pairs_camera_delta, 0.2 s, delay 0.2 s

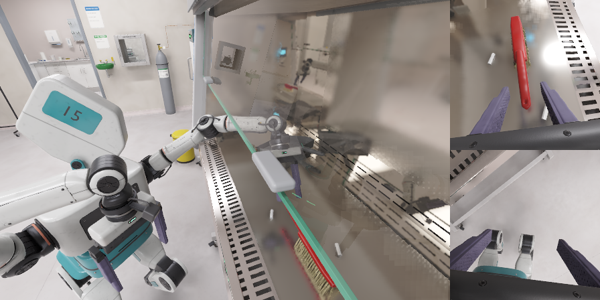R -205 270 518, 5 87 49, -53 44 -72, 128. L 224 161 731, 15 98 -10, -98 13 -15, 60. Camera 629, -5 -87 -49

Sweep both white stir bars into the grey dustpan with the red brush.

R: position x=+0 y=+0 z=+0 | L: position x=+2 y=+11 z=+2 rotation rx=+0.0 ry=-0.1 rz=+0.0 grip=-4
